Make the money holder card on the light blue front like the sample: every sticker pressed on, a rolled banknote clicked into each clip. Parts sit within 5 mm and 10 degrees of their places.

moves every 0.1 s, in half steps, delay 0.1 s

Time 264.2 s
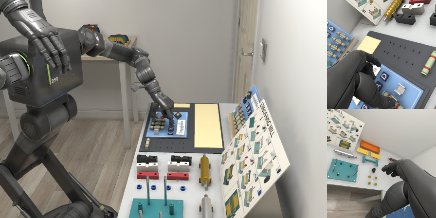C526 R428572467499600500589501455096t515488623i521606624m504606625r487607622l472604602e364588476 L495690607495600498419497559055t515501624i515406625m506456574r490459566l479461560e464645701

L470500461498542504500e516496482
L470498459498542504500
L472498461496542504500
L472498463496542504500
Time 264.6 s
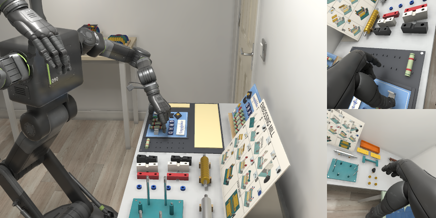C526 R428572467499600500589501455096t515488623i521606624m504606625r487607622l472604602e364588476 L489690600493600499440497580055t515501624i515406625m506456574r490459566l479461560e466645698

L473498465498542504500
L475498467498542502500
L477502469498544502500
L481506474496542504500
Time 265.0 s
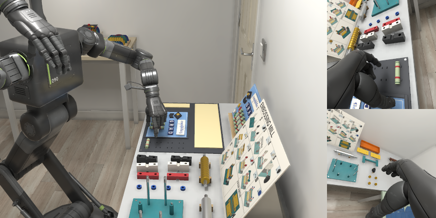C526 R428572467499600500589501455096t515488623i521606624m504606625r487607622l472604602e364588476 L484690592491600499466498594055t515501624i515406625m506456574r490459566l479461560e469645693

L482510476496544504500
L486516482498542504500
L489516487498538502500
L493514491498528502500
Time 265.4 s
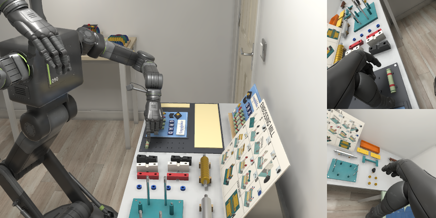C526 R428572467499600500589501455096t515488623i521606624m504606625r487607622l472604602e364588476 L480692587488599500494499600055t515501624i515406625m506456574r490459566l479461560e472647688

L494510495498516500500
hold
L498500502500502500500
hold
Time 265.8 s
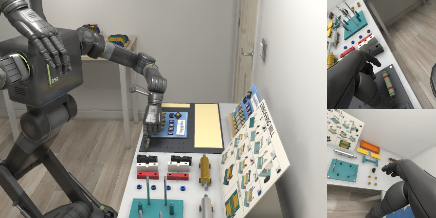C526 R428572467499600500589501455096t515488623i521606624m504606625r487607622l472604602e364588476 L479694586488599501508500600055t515501624i515406625m506456574r490459566l479461560e472648685

hold
L502510502
L502520500
L500526500
